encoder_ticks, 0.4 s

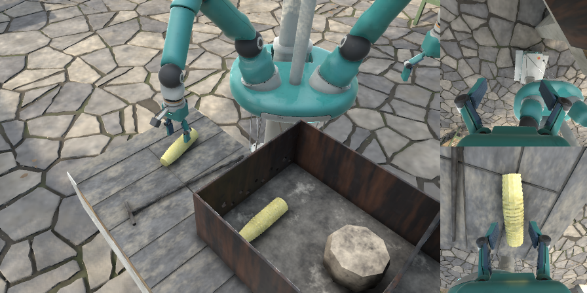R joints 26 22 104 -25 47 17, 427 -421 77, 0 0 -100, -46 -89 0, 58. L joints -4 6 88 -20 87 6, 419 290 321, 0 0 -100, 0 -100 0, 96. Torso joints 525. Camera 1269 -205 864, -71 -6 -70, -8 100 -1
2348,2299,3237,1768,2582,2242,58,2002,2121,3054,1820,3037,2111,96,525

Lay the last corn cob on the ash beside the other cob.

2365,2340,3248,1746,2529,2252,70,2002,2121,3054,1820,3037,2110,96,525
